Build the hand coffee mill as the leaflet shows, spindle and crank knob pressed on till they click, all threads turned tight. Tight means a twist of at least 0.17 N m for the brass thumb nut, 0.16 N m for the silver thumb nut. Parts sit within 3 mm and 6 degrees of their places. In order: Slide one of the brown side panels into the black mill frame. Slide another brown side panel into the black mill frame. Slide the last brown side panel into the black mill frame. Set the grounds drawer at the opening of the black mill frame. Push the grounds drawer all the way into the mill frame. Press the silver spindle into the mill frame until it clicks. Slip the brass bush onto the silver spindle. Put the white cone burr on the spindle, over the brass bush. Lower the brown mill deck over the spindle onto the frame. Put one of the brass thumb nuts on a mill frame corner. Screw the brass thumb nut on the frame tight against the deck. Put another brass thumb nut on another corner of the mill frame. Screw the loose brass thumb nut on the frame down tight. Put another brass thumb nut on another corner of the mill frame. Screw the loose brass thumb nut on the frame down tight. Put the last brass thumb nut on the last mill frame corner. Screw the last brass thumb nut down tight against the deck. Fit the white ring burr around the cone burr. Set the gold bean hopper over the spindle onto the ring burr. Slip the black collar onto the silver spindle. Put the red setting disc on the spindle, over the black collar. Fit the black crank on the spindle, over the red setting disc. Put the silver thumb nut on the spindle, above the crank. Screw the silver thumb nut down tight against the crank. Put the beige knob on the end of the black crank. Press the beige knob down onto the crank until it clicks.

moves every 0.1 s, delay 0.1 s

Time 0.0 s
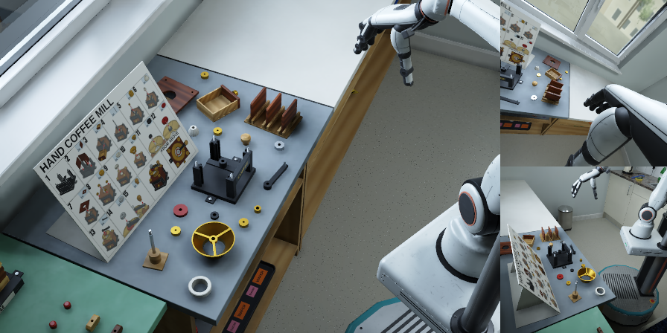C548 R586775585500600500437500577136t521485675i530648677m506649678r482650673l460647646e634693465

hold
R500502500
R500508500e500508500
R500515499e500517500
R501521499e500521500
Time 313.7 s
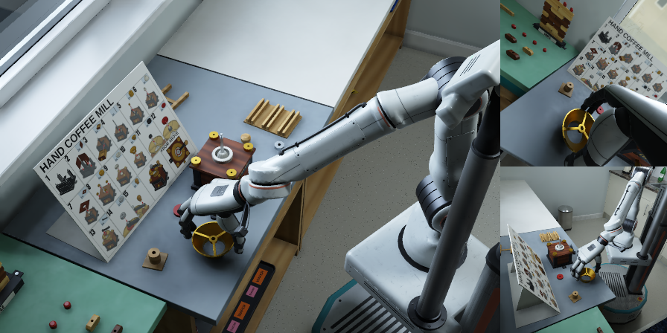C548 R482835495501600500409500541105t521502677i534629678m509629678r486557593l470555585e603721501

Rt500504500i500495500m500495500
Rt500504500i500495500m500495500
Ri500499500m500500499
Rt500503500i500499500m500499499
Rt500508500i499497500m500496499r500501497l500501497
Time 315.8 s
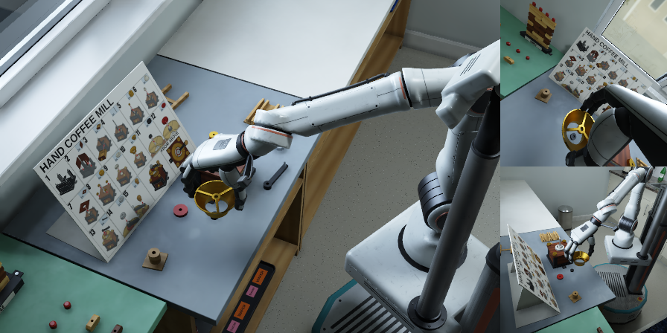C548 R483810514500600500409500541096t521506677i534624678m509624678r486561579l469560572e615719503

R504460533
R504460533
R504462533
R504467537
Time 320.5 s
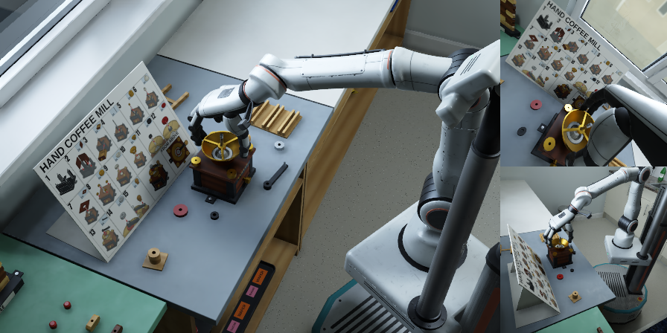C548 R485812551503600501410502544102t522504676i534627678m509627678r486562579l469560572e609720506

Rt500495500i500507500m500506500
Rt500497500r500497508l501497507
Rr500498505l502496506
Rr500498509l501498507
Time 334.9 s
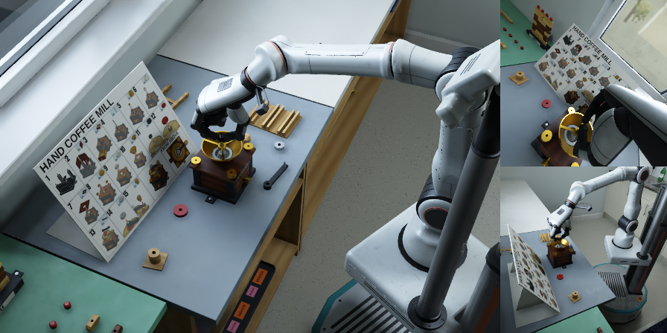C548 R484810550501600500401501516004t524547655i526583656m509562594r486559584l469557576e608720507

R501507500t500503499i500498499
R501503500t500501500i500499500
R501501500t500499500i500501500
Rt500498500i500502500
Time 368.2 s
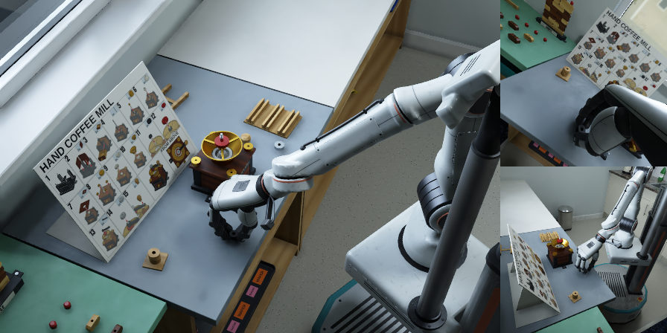C548 R493842504500600500407499536016t522547677i534584678m509585678r486557594l470555585e612720503

Rt500499500i500495500m501500500
Ri500495500
Ri500495500m500500499
Rt500502500i500499500m500498500
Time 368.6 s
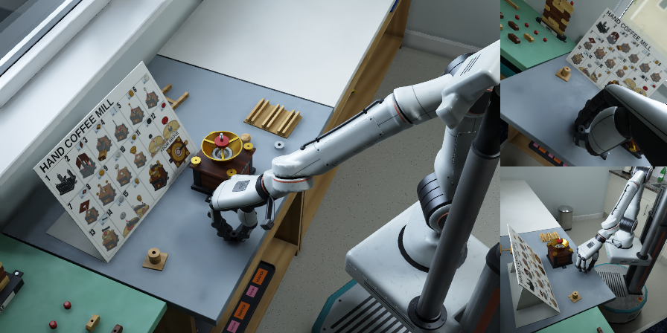C548 R493842503499600500407499536015t522546677i534578678m509584678r486557594l470555585e612720503

Rt500509498i499498499m499496499r500500498l500500498
Rt501515496i499496498m499494497r500500496l501500496
Rt501515496i499495498m500493497r500500496l501501496
Rt501512496r500500496l501501496
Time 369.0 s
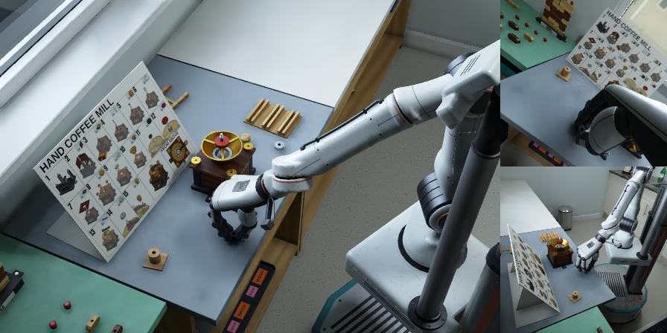C548 R493842503500600500407500536011t522549677i534578678m509584678r486557590l470556581e612720503

Rt501512496i499495498r500500496l501501496
Rr500500496
Rm499492497r500501496l500501497
Rt500512497r500501496l500501497
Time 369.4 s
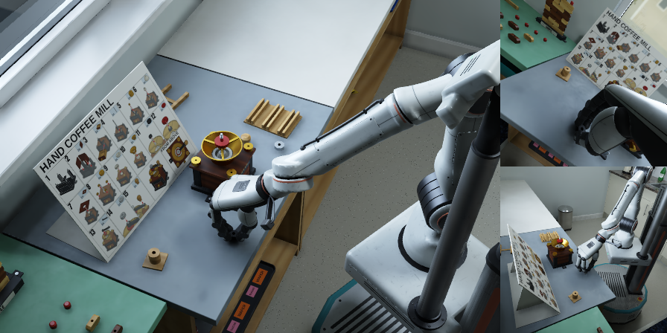C548 R493842504499600500407499536010t522549676i534578678m509584678r486557585l470557577e612720503

R500495501
R500489502r499501496l500501497
R500479506499499500500
R499468513500498500500
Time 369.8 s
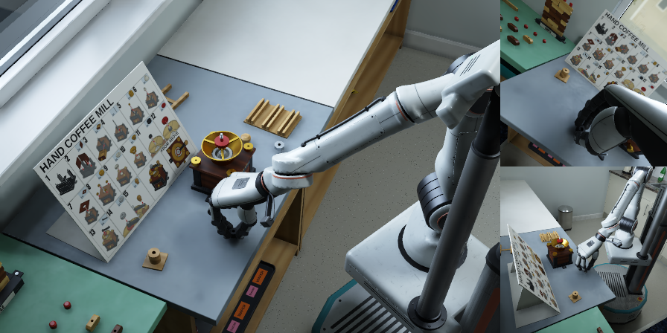C548 R493837505499600500407500536010t522549677i534577677m509583678r486558581l469559573e614720503

R498460518500498500500t501513496m500492496r500502499l500501499
R498455520500497500500t501515496i498494498m500491496
R498454521500497500500t501517495m500490496r500502499
R498454521500497499500i498493498
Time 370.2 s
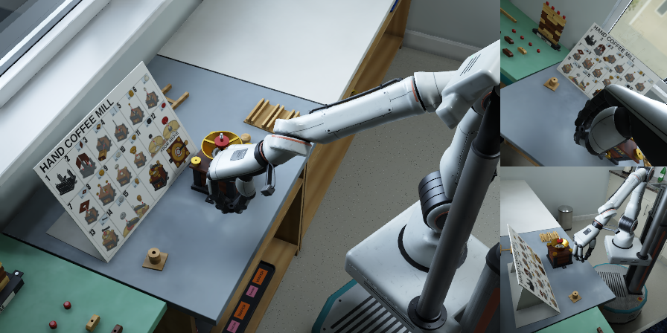C548 R491819513499600499405499532010t522549677i533577678m509583678r486560580l469560572e622720503

R498455521500497499500m499490495
R498454522501497500500m499489495
R497456524501497500500
R496458528500496500500
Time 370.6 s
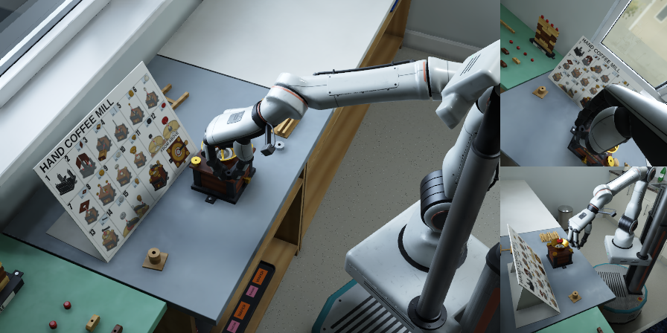C548 R490799523499600499404499528010t521549677i533577678m509583678r486561580l469560572e625720502

R496468535500495499500
R495479542500494499500
R494490544500494500500
R495496543501495500500
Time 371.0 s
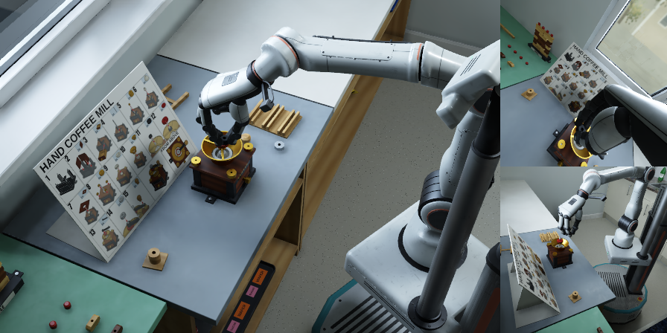C548 R487789539500600498402500519010t521549677i533577678m509583678r486561580l469560572e617719503

R496500534501496500500
R498503521501497501500
R500504510
R501503503
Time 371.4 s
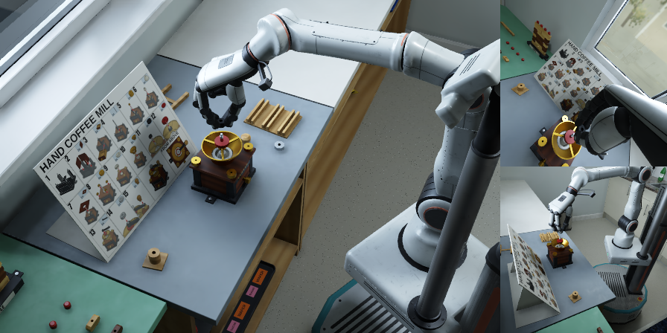C548 R485790550500600499401500515010t521549677i533577678m509583678r486561580l469560572e612720506

R501502501500500500500
R501501500
hold
R502499500501500500500
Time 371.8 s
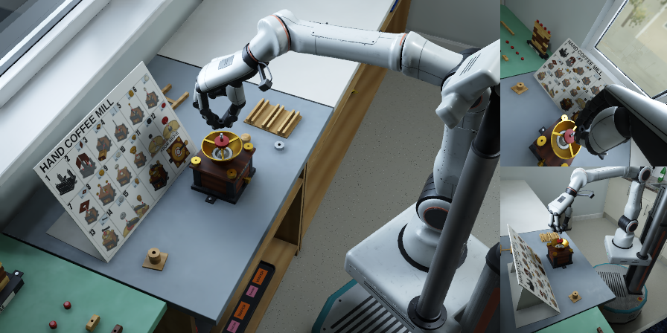C548 R485791550500600498401500515010t521549677i533577678m509583678r486561580l469560572e611720506

hold
hold
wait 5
R501502499501500500500
R501505498503500499500
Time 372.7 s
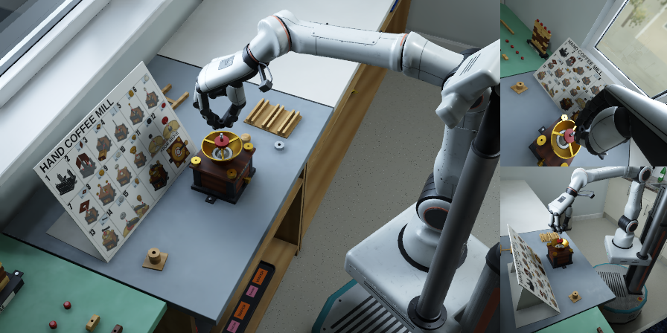C548 R485791550500600500401500515010t521549677i533577678m509583678r486561580l469560572e612720505

R501508497504500498500
R501509496505500498500
R501509497505500499500
R501507498504500500500
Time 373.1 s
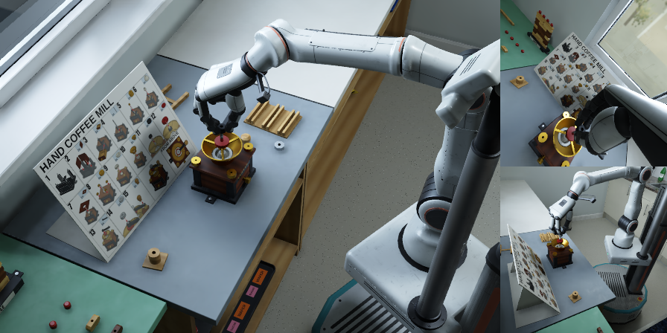C548 R485796549502600507401501515010t521549677i533577678m509583678r486561580l469560572e612720505

R501504499
R501502500
R501501501
R500502502
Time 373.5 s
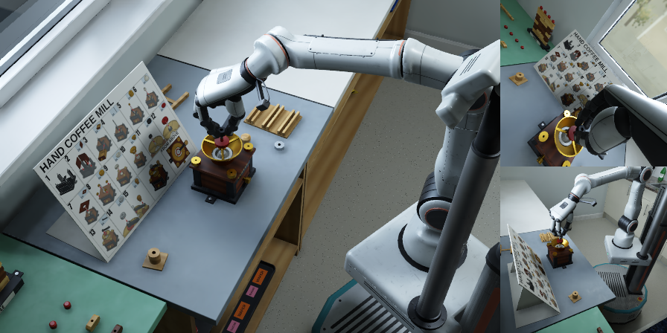C548 R485797549502600508401501515010t521549677i533577678m509583678r486561580l469560572e612720505

R500502502
R500502501
R501501500
hold
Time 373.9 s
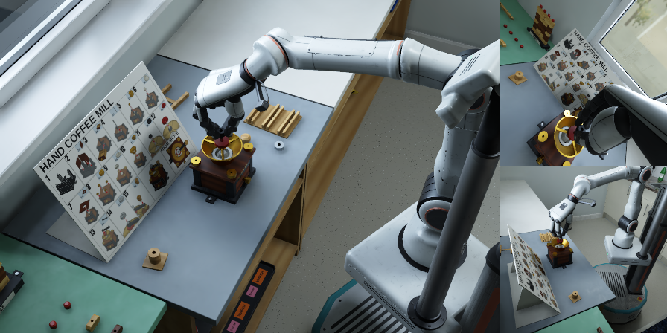C548 R485799549502600508401501515010t521549677i533577678m509583678r486561580l469560572e611720505

Rm499489494
hold
hold
R502500500
